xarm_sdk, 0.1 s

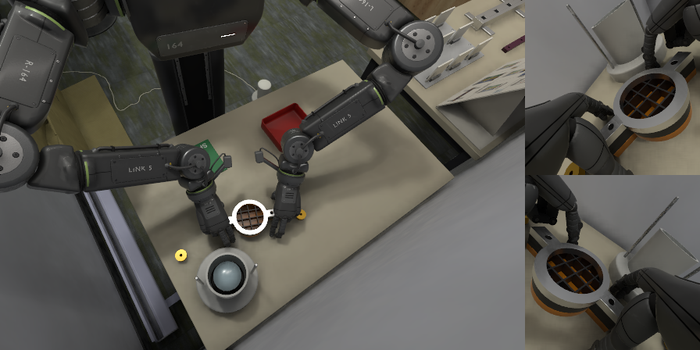R 458 -76 14, 8 11 -99, 100 3 8, 76, tips 13 -6 104, 20 83 106, 5 82 106, -8 34 56, -18 33 49. L 479 52 12, 4 -13 -99, -93 36 -9, 81, tips 12 13 102, 20 -88 105, 5 -89 106, -8 -34 55, -18 -33 50. Base. Camera 640 -125 722, -35 24 -90, 38 92 10
right.set_servo_cartesian([457.8, -75.6, 13.9, 175.2, -6.0, 92.2])
right.set_gripper_position(800)
right.move_thumb(13.0, -6.2, 104.4)
right.move_index(20.0, 82.6, 105.6)
right.move_middle(5.4, 82.0, 105.6)
right.move_ring(-8.3, 33.6, 55.5)
right.move_little(-18.0, 32.7, 48.7)
left.set_servo_cartesian([478.9, 52.2, 12.3, -175.1, -6.1, -111.9])
left.set_gripper_position(850)
left.move_thumb(12.5, 13.2, 102.3)
left.move_index(19.6, -87.6, 104.8)
left.move_middle(5.2, -89.3, 105.5)
left.move_ring(-8.2, -33.5, 55.2)
left.move_little(-17.8, -32.9, 50.2)
base.move(0.0, 0.0, 0.0)

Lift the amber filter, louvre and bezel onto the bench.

right.set_servo_cartesian([458.8, -75.6, 23.3, 175.1, -6.0, 92.1])
right.set_gripper_position(739)
right.move_thumb(12.1, -0.5, 105.2)
right.move_index(19.9, 82.6, 105.6)
right.move_middle(5.3, 82.7, 105.6)
right.move_ring(-8.4, 33.5, 55.1)
right.move_little(-17.8, 32.8, 49.9)
left.set_servo_cartesian([479.8, 52.3, 22.7, -175.1, -6.1, -111.9])
left.move_thumb(12.5, 9.2, 104.3)
left.move_index(19.7, -89.4, 104.7)
left.move_middle(5.2, -89.5, 105.5)
left.move_ring(-8.2, -33.3, 55.2)
left.move_little(-17.6, -32.9, 50.4)
base.move(0.1, 0.0, 0.0)
